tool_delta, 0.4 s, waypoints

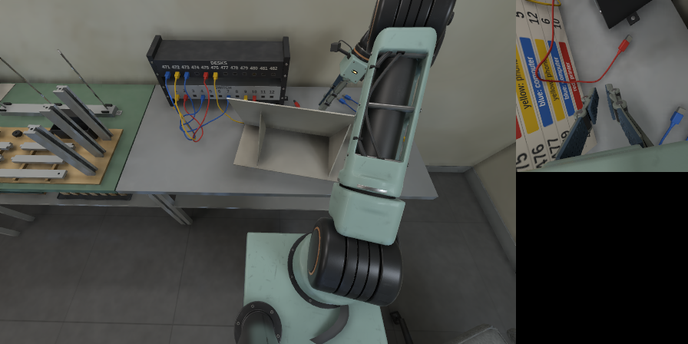R 247 558 602, -37 92 -11, 22 21 95, 18. Base. Camera 1405, 0 87 49, 100 0 0

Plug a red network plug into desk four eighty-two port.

R507505503495501507505
